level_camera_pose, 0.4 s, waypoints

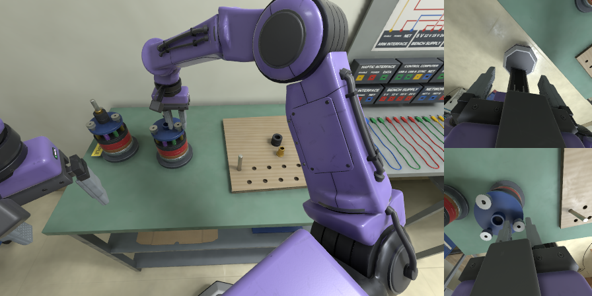R -143 415 469, 0 100 0, 100 0 1, 32. L -239 285 120, 0 100 0, 82 0 57, 94. Base. Head -34 49. Camera 591, 0 75 66, 100 0 0
R464604367500600500600500501032 L440571280500600500582500557094 B500500500 E500500

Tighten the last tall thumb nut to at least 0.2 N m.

R464604367500600500546500589032
